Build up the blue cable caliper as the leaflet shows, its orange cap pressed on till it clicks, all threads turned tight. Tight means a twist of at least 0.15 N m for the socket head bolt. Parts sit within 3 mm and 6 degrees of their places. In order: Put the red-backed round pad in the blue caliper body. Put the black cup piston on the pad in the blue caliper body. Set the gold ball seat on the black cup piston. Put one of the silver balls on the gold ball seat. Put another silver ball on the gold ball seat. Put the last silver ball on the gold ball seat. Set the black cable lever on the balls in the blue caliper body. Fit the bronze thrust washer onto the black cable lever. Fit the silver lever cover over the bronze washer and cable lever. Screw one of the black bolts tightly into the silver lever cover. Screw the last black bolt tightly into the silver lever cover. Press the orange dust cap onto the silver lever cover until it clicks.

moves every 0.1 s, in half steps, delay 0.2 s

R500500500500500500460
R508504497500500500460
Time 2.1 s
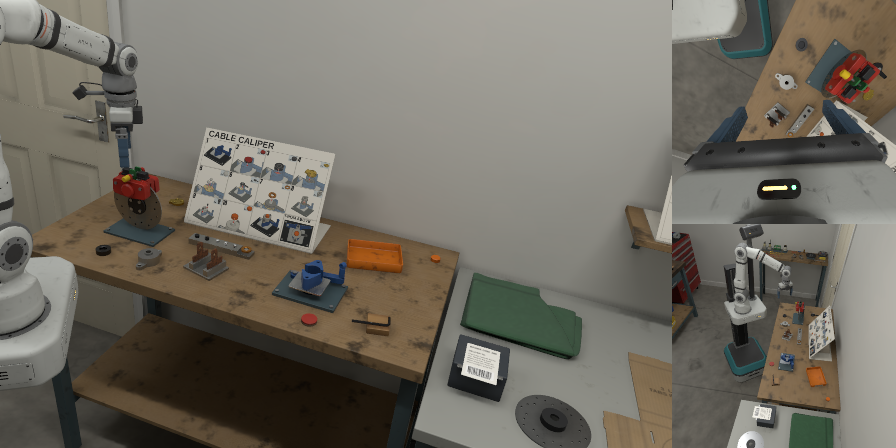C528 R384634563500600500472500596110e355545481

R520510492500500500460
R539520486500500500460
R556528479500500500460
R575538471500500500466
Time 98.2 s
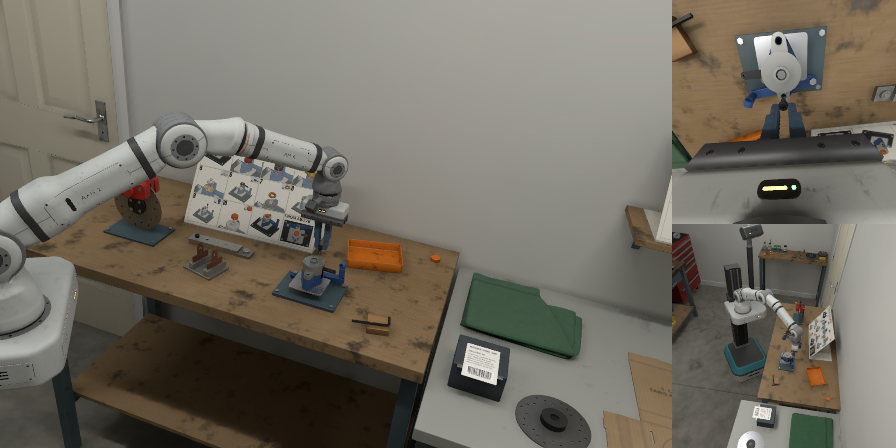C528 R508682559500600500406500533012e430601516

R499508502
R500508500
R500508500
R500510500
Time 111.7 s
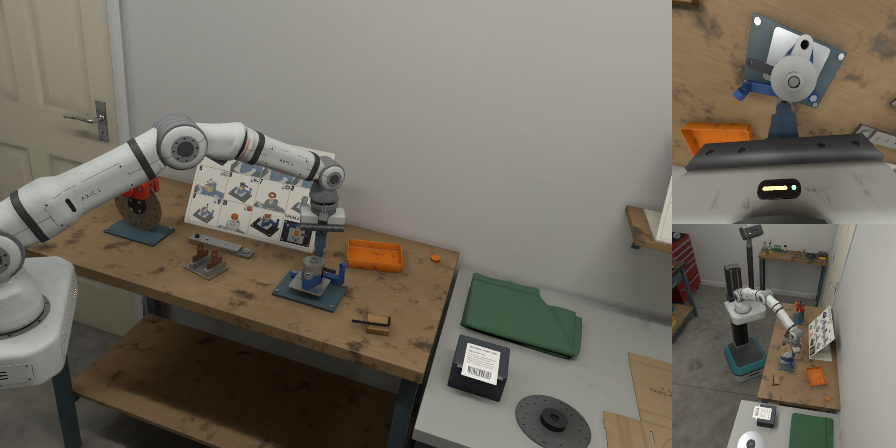C528 R507688559501600500400501492000e430601516

R498536499499504502500
R498548499499508502500
R498550499499510502500
R498550499500518504500
R501550498500550504500
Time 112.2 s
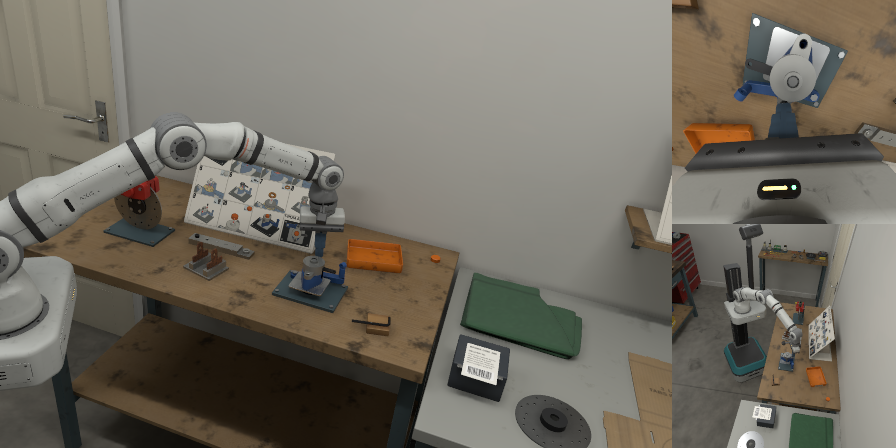C528 R507688559502600500400502496000e430601517

R501550498500584504500
R501550498500600504500
R500550500500598504500
R499550502500568504500
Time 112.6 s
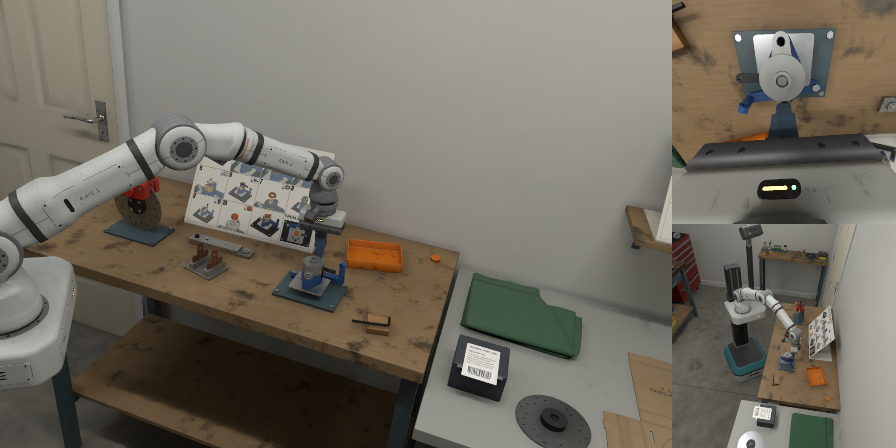C528 R508688559502600500410501544000e431602516

R498550504500536504500
hold
R497550505499506502500
hold
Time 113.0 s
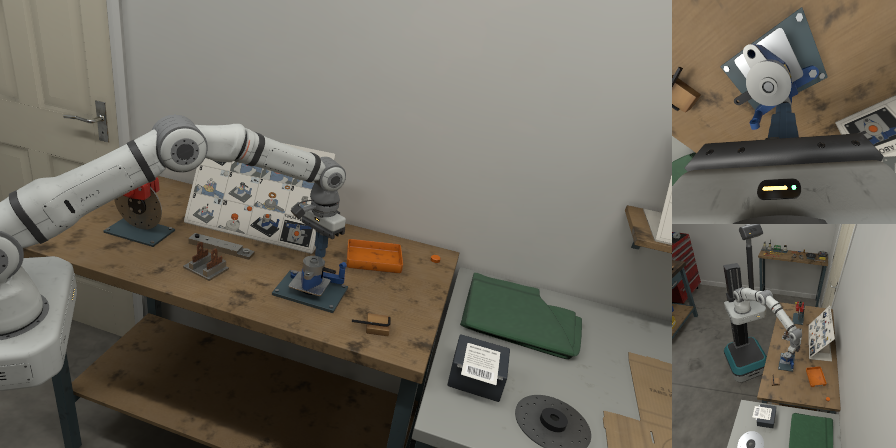C528 R508688558501600500429500570000e431603516

hold
R497538505
R497526505
R497510505
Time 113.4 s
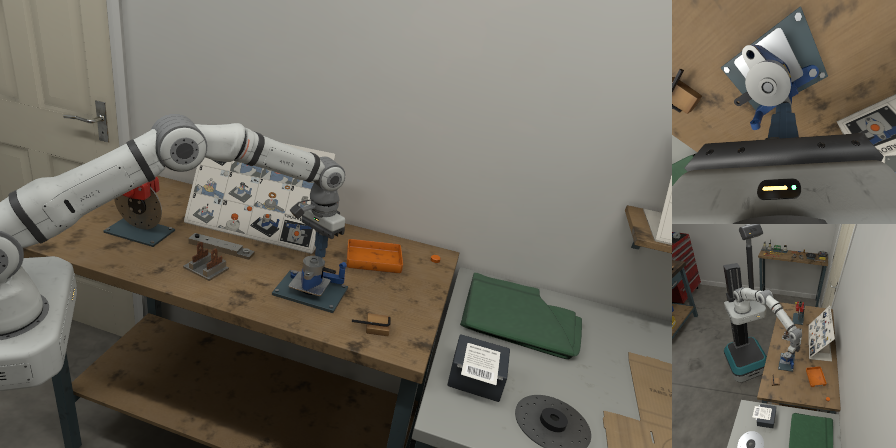C528 R508688558501600500429501571000e431602516

R497496505
R495480506
R487468507502500501520
R466474514
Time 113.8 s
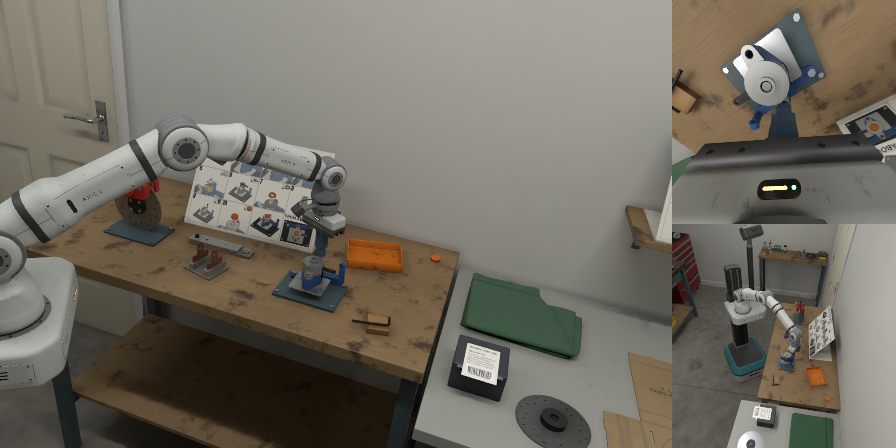C528 R508687559500600499430500571000e430601516

R440490526500496500500
R411504538500494500500
R394508545500492500500
R389510547500490500500
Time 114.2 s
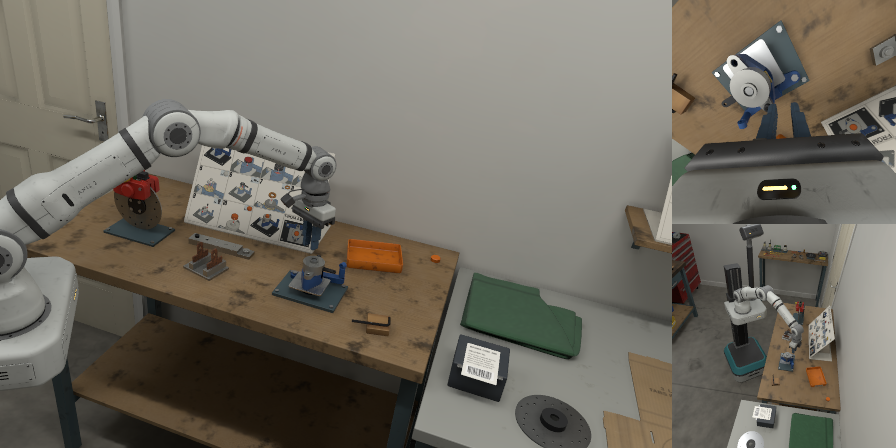C528 R496684564500600500428500569020e423592518

R386510548500488500500
R386506548500488500500
R386502548500488500500
R386500548500488500500
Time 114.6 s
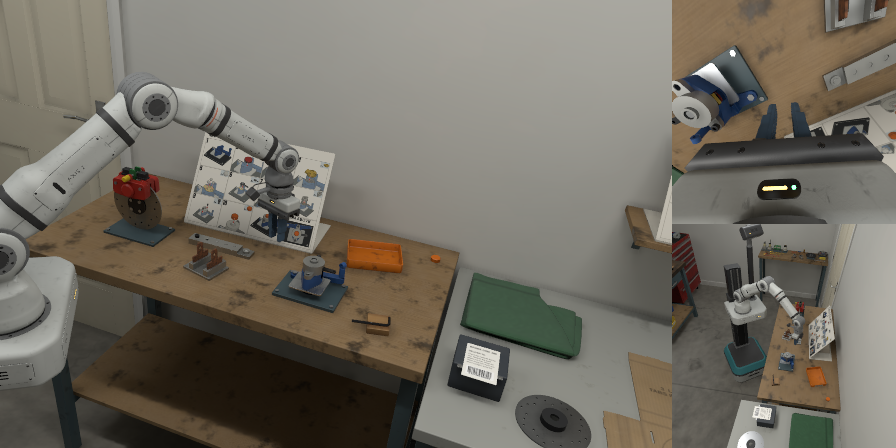C528 R472686574501600500423500563020e410581522

R386500548499486502500
R388500548499486502500
R388502548502488501500
R387512546502488501500
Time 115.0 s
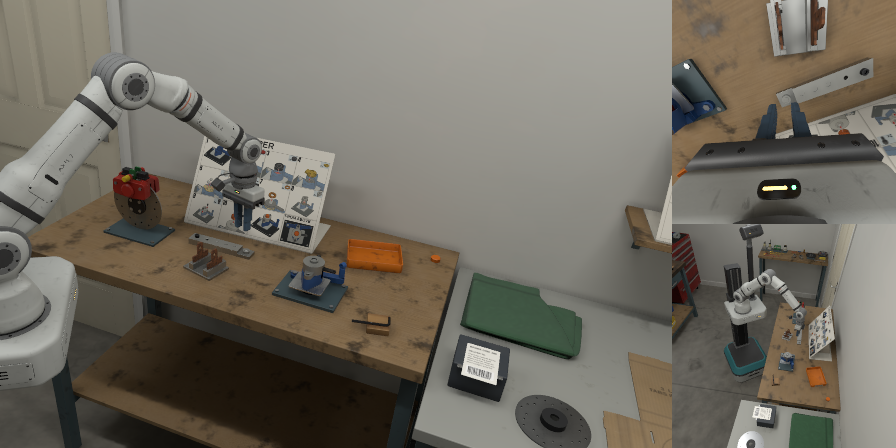C528 R448686584501600500417501555020e398575527

R391520546500490500500
R409534539499492502500
R428544531499494502500
R452546520
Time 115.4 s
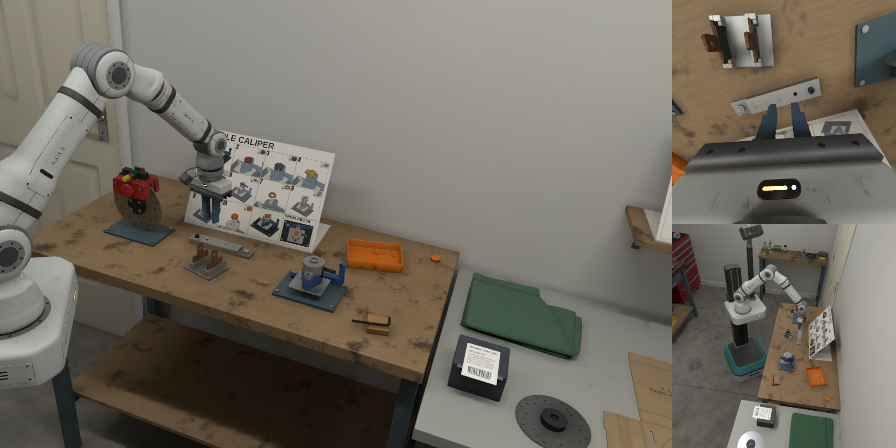C528 R425690594501600500413501549020e388574532

R469540513502498501500
R484532505502498501500
R495522502
hold
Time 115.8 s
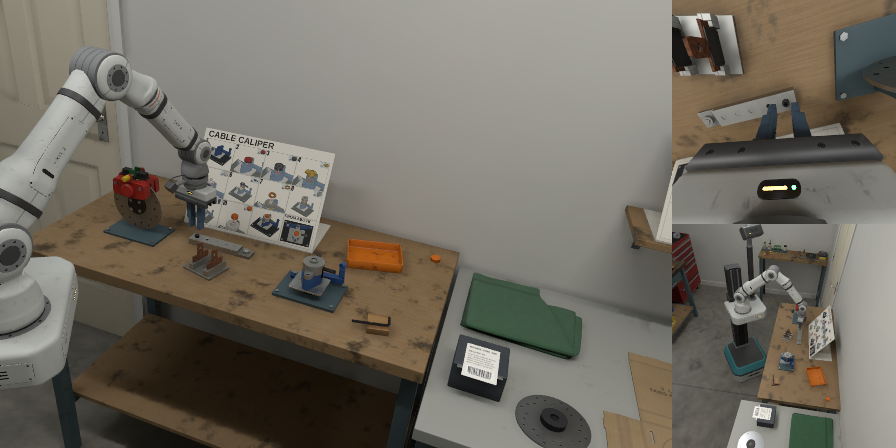C528 R418699597500600500412500547020e386577537

hold
R500500500
hold
R500502500
R501510498
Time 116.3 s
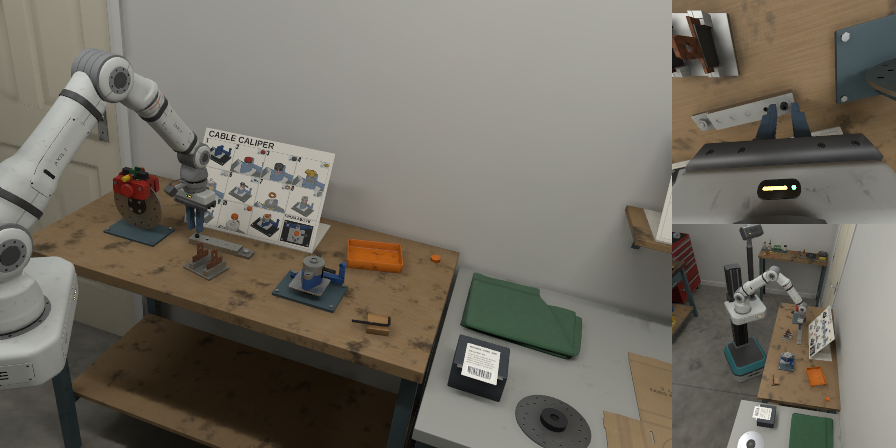C528 R418700597500600500412500547020e386578538

R501518498
R501524498
R500522500
R500516500
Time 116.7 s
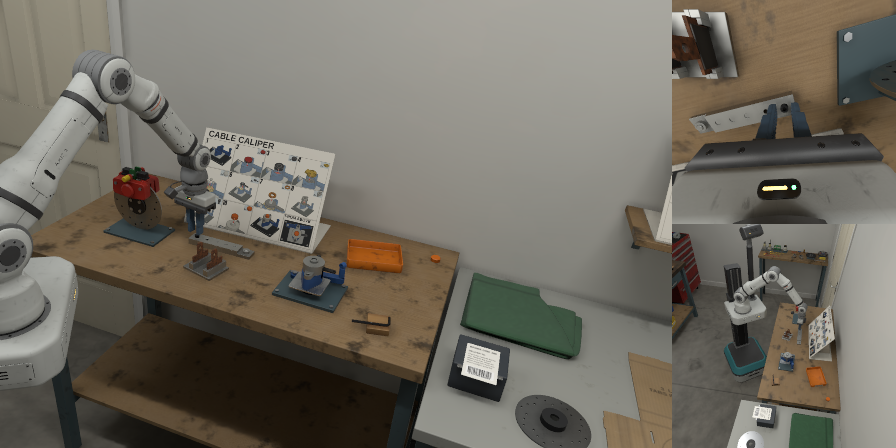C528 R418703597500600500412500547020e387579539

R500510500
hold
hold
hold
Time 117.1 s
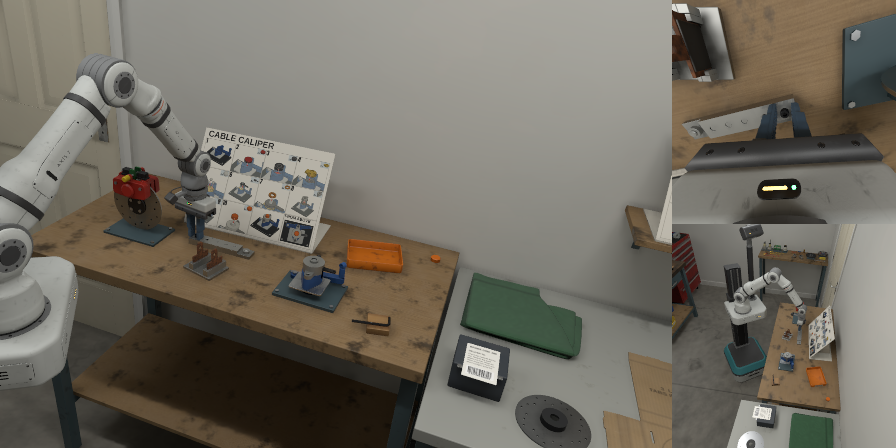C528 R418706597500600500412500547020e387581540

R500500500500500500480
hold
hold
hold
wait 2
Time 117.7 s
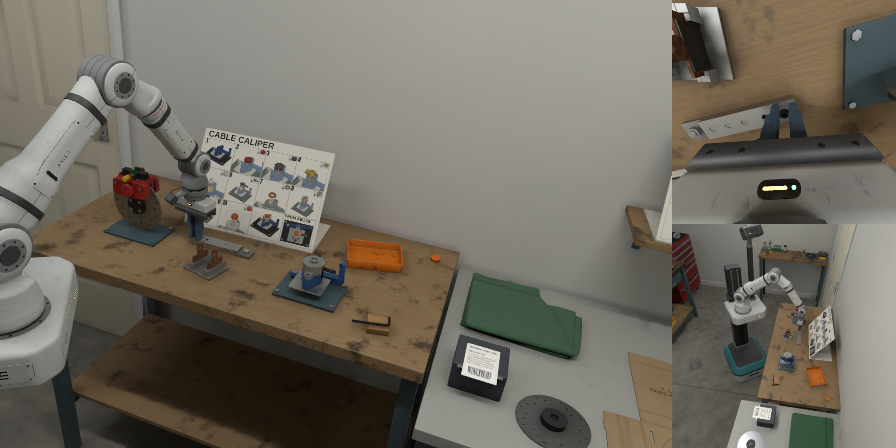C528 R418706597500600500412500547012e387581540

R498494499
R498484499
R500470500
R500460500
R508454493
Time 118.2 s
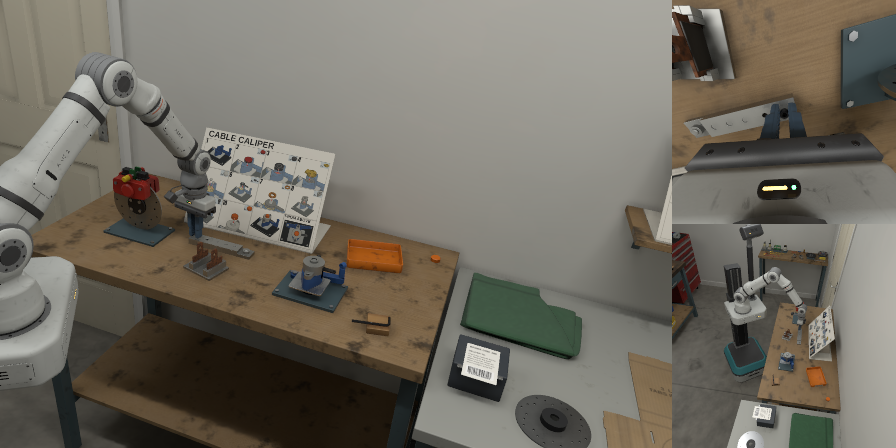C528 R418703597500600500412500547012e387579539

R524454483
R542450470500498500500
R558446460
R570440450500496500500
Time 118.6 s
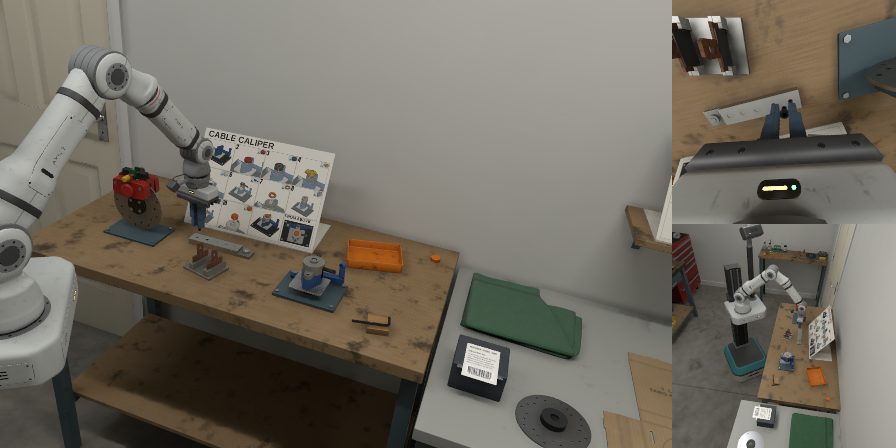C528 R422693594500600500412500547012e387574533

R578436443498494499500
R584440440498494499500
R588450437500496500500
R593468433500494500500
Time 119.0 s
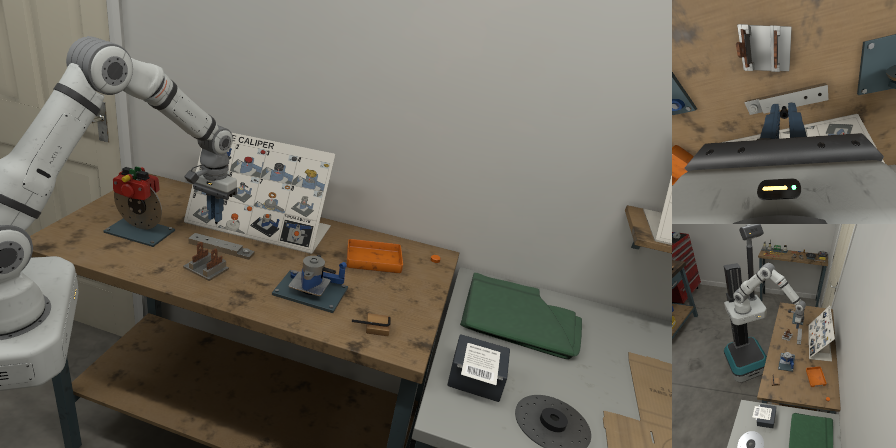C528 R438680582500600500410500543012e391568523

R598482431500494500500
R600494432498494499500
R598500431498494499500
R599500429498494499500
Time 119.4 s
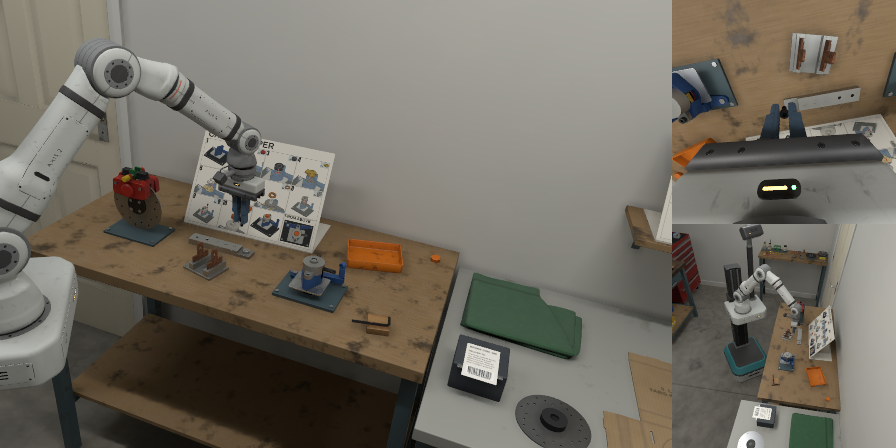C528 R459675568499600500408499540012e400569515

R599500429501494498500
R599502429501494498500
R596504430
R592506434498496499500
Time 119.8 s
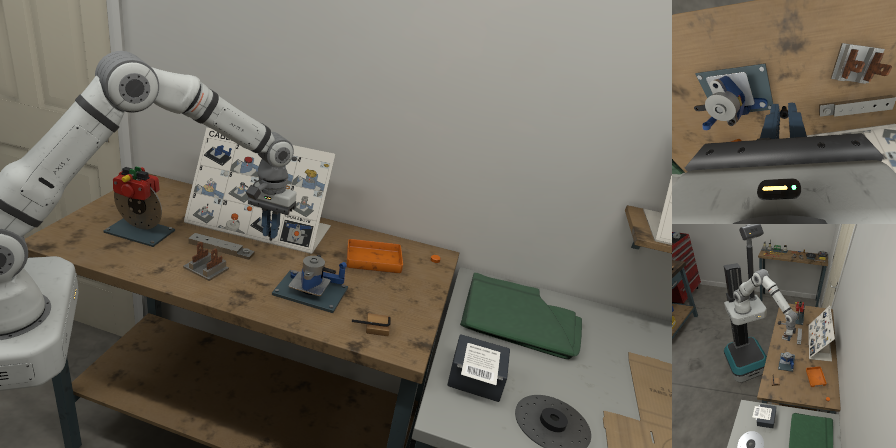C528 R480676552500600500406500535012e411573509

R581506442
R563510456501498498500
R542518470
R524522483
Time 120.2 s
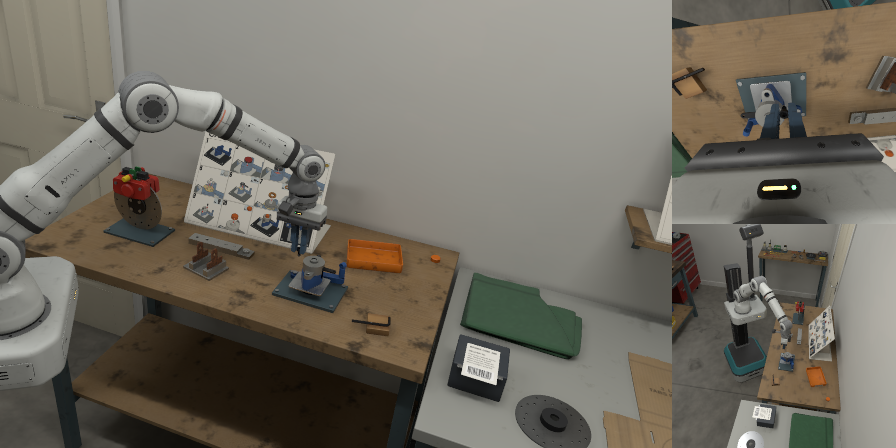C528 R497677540500600500406500533012e421580505

R511520492
R501514498
hold
hold
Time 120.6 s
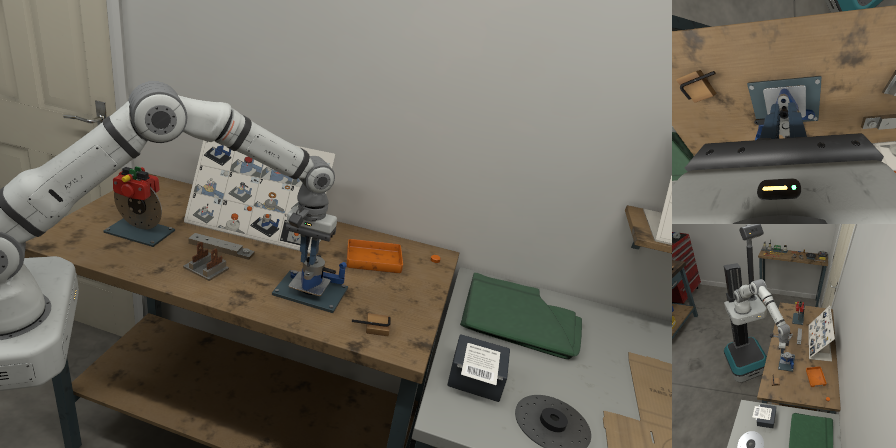C528 R500681538500600500406500533012e423583504

hold
R500500500
R503502499
R504504497
R501506498
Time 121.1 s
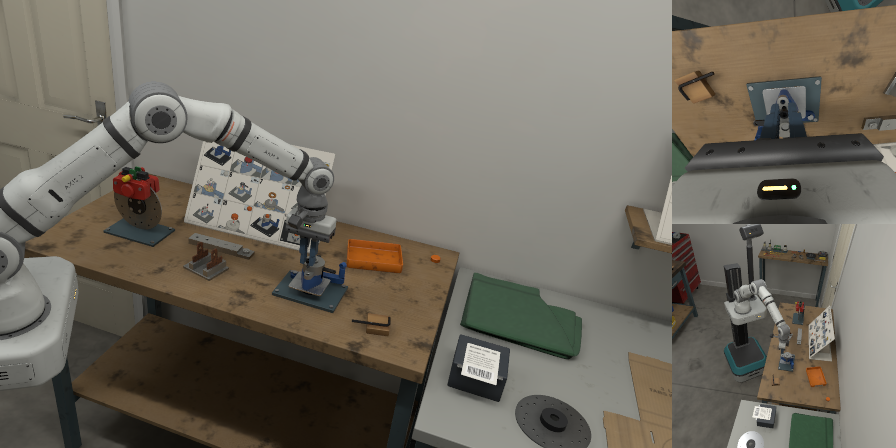C528 R500682538500600500406500533012e424583504

R500508500
R500508500
R500508500
R499508497
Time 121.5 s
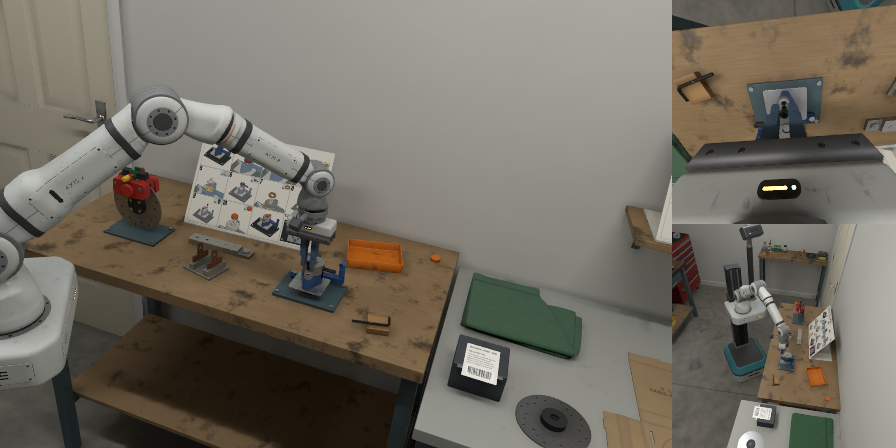C528 R501683538500600500406500533012e424584504

R498510499
R500510500
R500508500
R500508500
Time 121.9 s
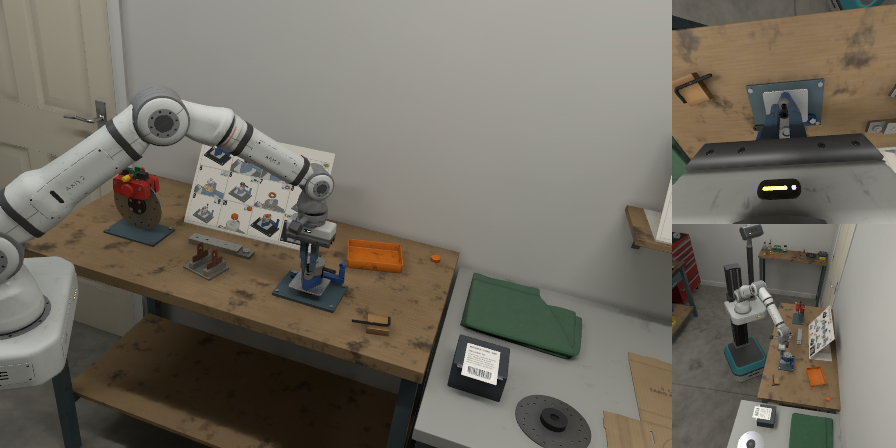C528 R500685538500600500406500533012e425585505

R498508499
R497510501
R497508501
R499508502
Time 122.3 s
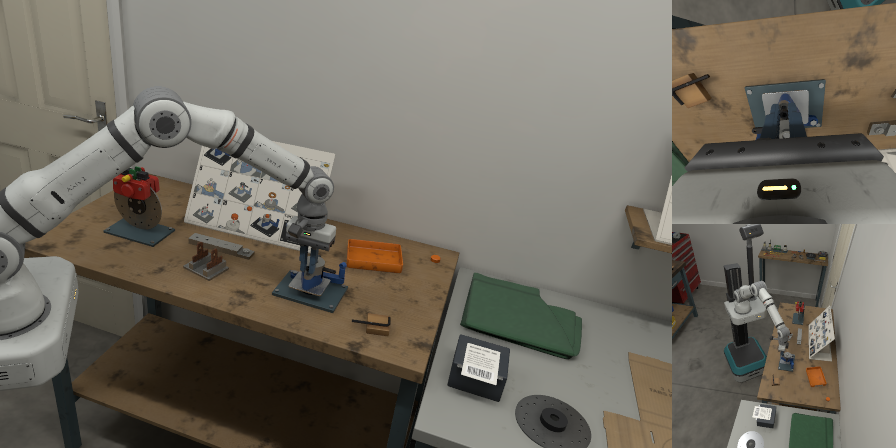C528 R500687538500600500406500533012e425585505

hold
R501504498
hold
hold
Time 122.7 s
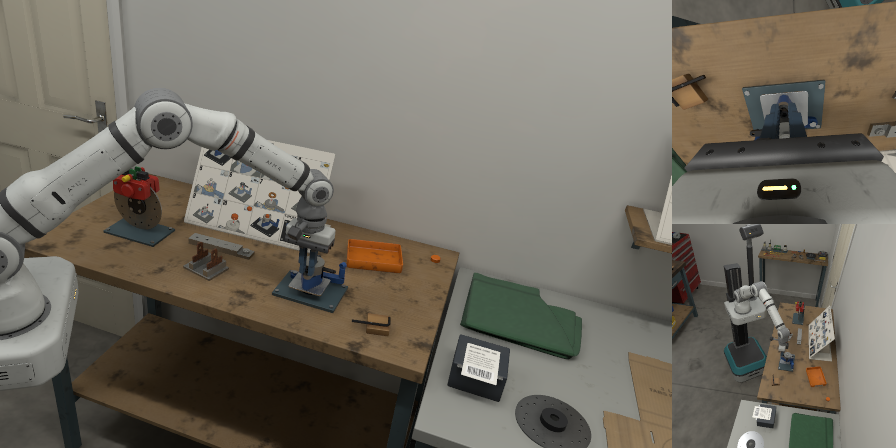C528 R500689538500600500406500533012e425586505

R501502498500500500510
R501502498500500500503
R501504498
R500508500
R501506498
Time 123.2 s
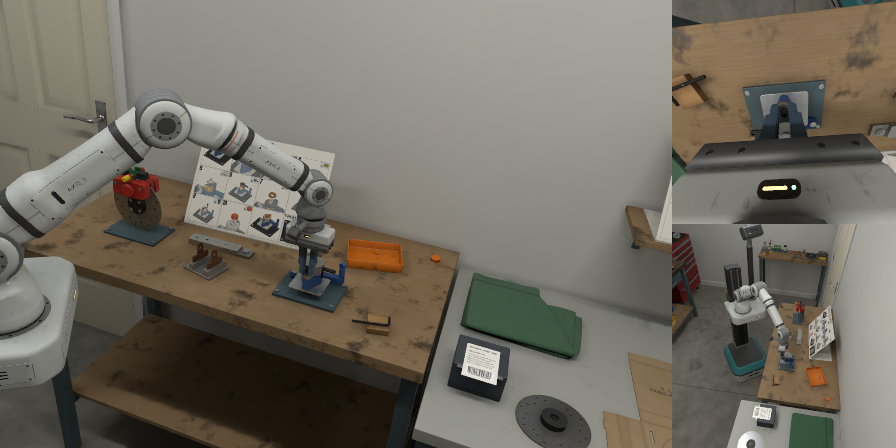C528 R500689538500600501406500533019e426586505

R506502492
R511500496
R514500512
R509500518
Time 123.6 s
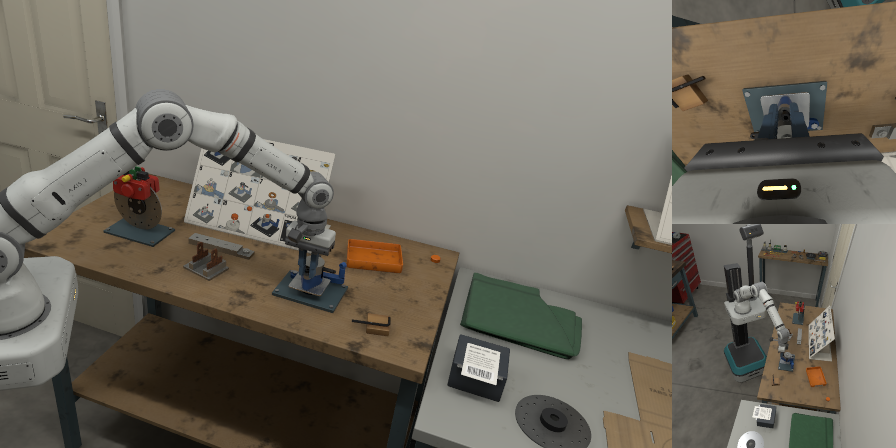C528 R500690537499600501406499533017e426587505

R495500515499500497500
R483500498
R480498481
R489498477
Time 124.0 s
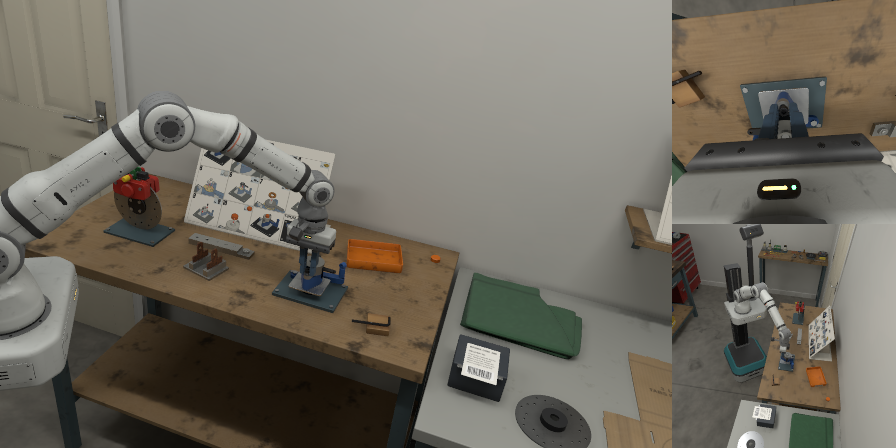C528 R500690539501600500406500533017e426587506

R505498485
R517498502
R521500520
R510500525
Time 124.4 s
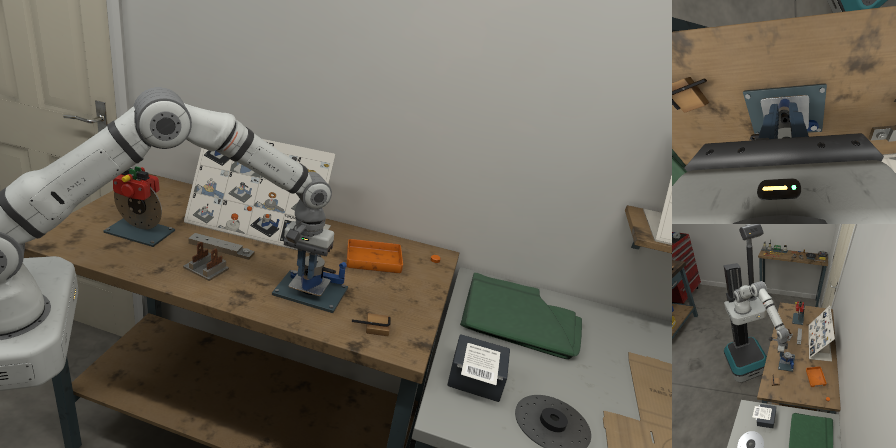C528 R500690537500600500406500533017e426587505

R495500515
R481500497
R480498481
R489498477
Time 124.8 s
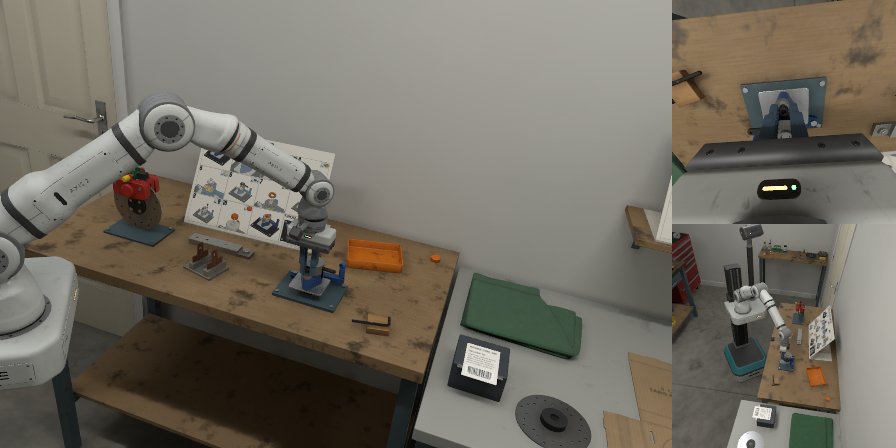C528 R500690540501600500406501533017e426587506

R505498485
R519498503
R521502520
R511500523
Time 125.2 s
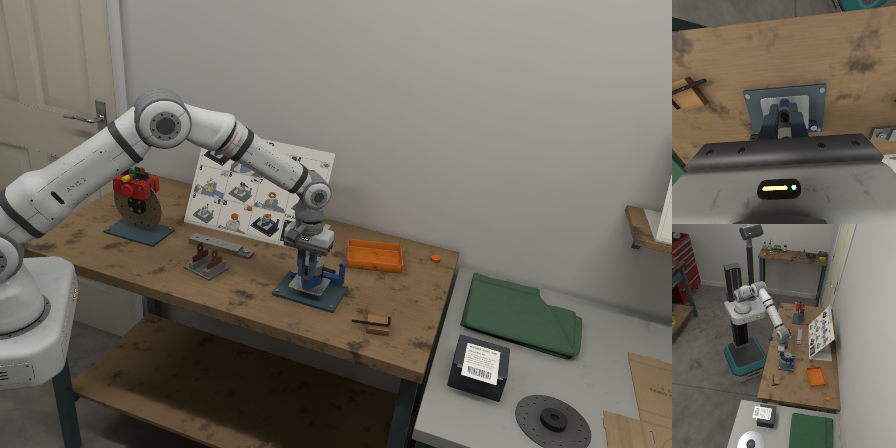C528 R500690537500600500406500533017e426587505

R493500514
R482500495
R480500481
R489500477
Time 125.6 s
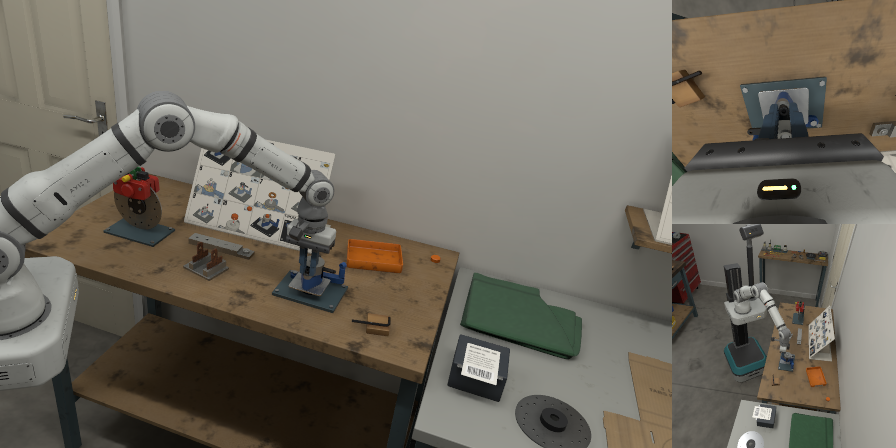C528 R500690539501600500406500533017e426587506

R505498485
R517498502
R520500519
R510500525
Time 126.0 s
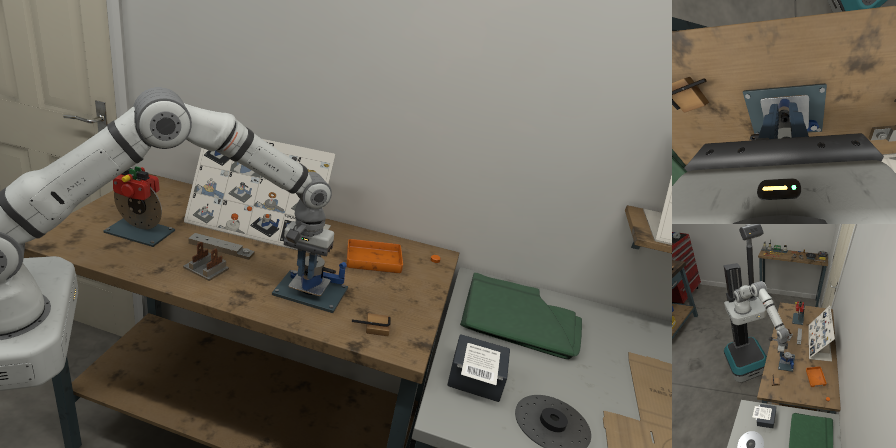C528 R500690537500600500406500533017e426587505

R495500515
R481500497
R480500481
R489500477
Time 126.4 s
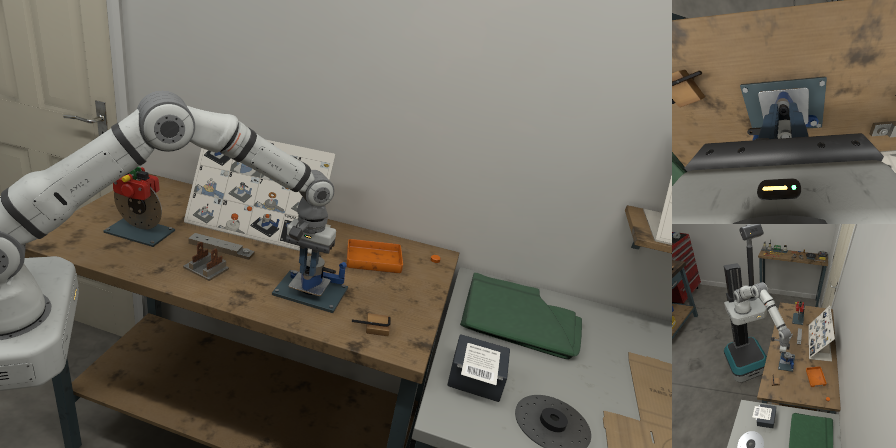C528 R500690539501600500406500533017e426587506

R505498485
R519498503
R520500519
R511502523
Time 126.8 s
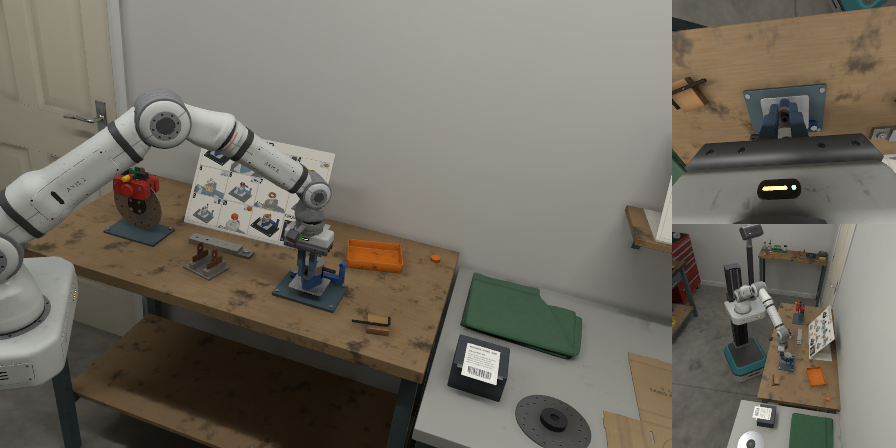C528 R500690537500600500406500533017e426587505

R495500515
R481500497
R480500481
R489500477
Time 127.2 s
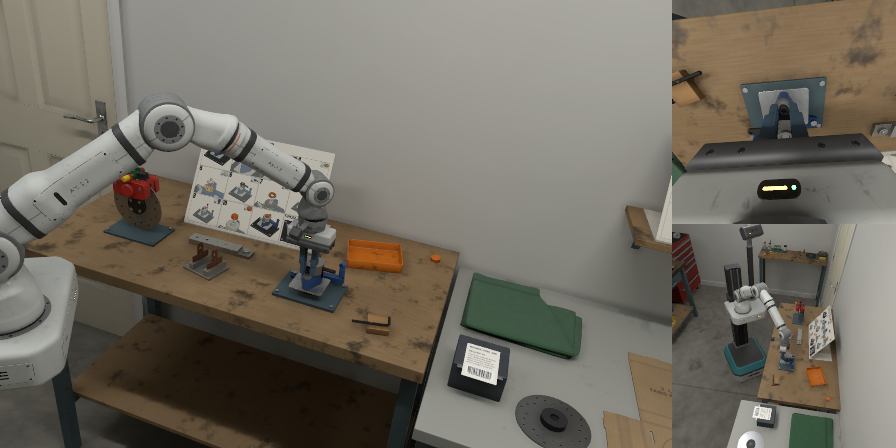C528 R500690540501600500406500533017e426587506

R505498485
R517498502
R520500519
R511500523
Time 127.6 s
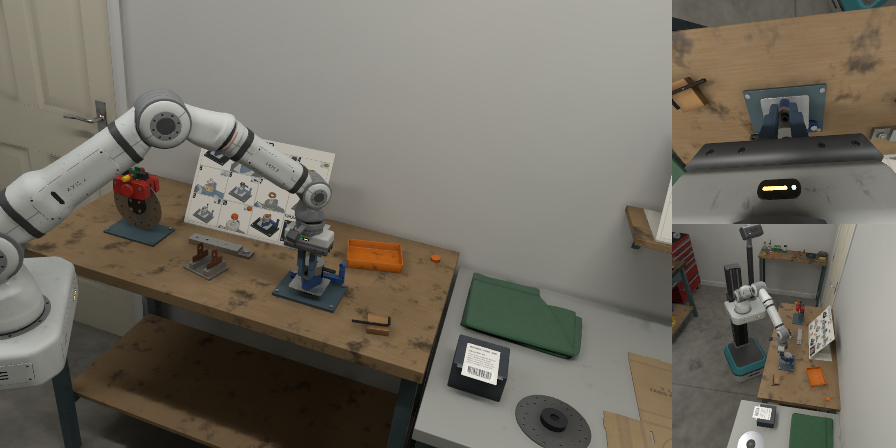C528 R500690537500600500406500533017e426587505

R495500515
R481500497
R480498481
R489498477
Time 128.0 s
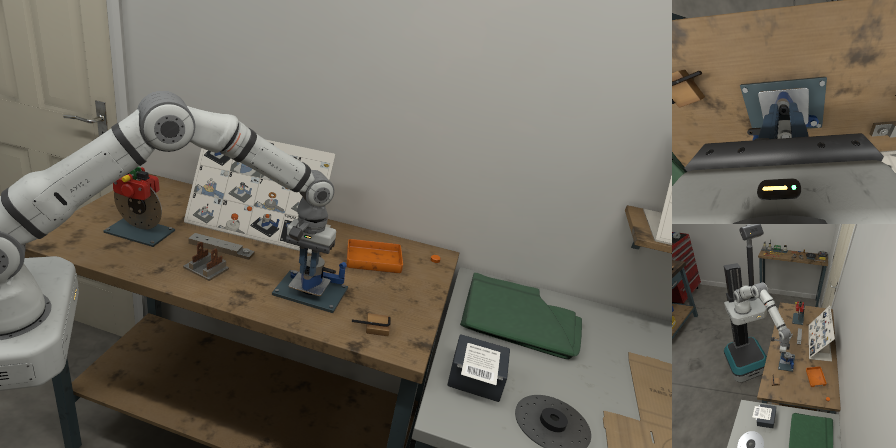C528 R500690539501600500406500533017e426587506

R505498485
R519498503
R520500519
R510500525
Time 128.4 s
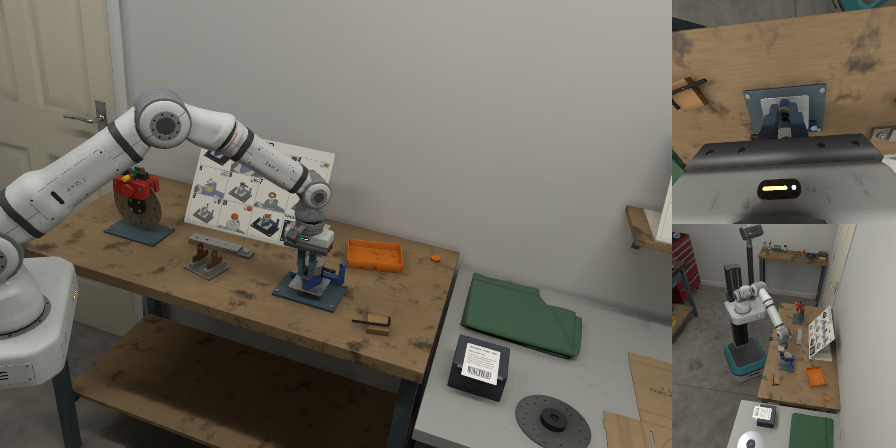C528 R500690537500600500406500533017e426587505

R495500515
R482500495
R480500481
R489500477
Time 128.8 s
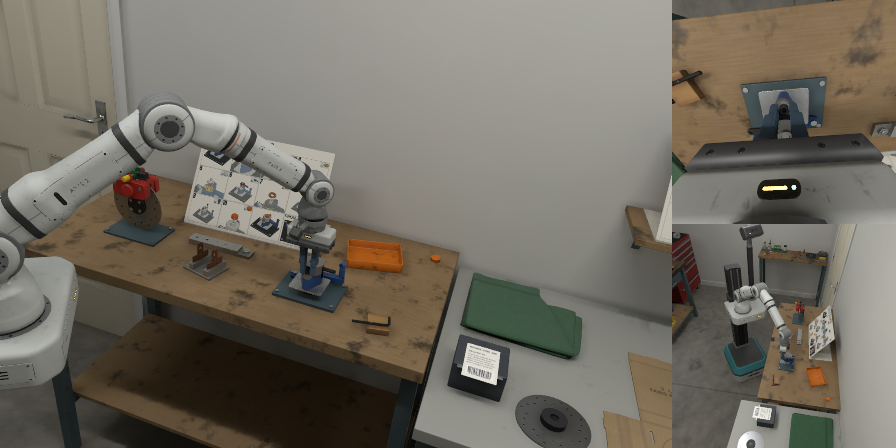C528 R500690539501600500406500533017e426587506

R505500485
R517498502
R520500519
R511500523
